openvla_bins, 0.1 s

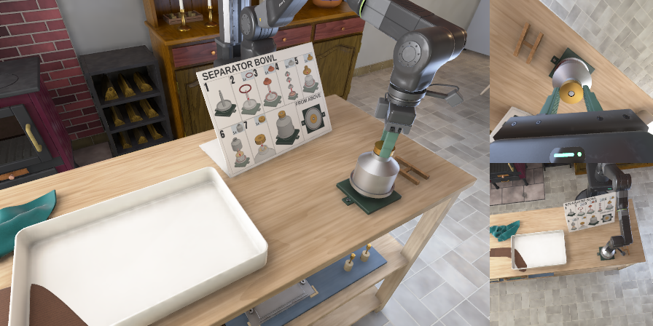R 333 -40 694, 1 77 64, -34 61 -72, 44. Base. Camera 574, 0 -77 -64

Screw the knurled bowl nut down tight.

128 128 128 128 147 144 130 128 128 128
